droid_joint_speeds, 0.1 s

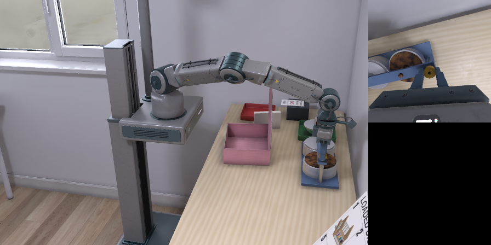R joints 29 68 37 54 -38 69 -170, 725 -169 140, 0 -1 -100, -13 -99 1, 29. Torso joints 597. Base. Camera 634 -1629 958, -27 86 -43, 96 27 -5

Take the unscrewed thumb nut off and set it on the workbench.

[0.01, -0.04, 0.01, 0.02, 0.01, 0.02, 0.00, 0.84, 0.000, 0.000, 0.000, 0.00]
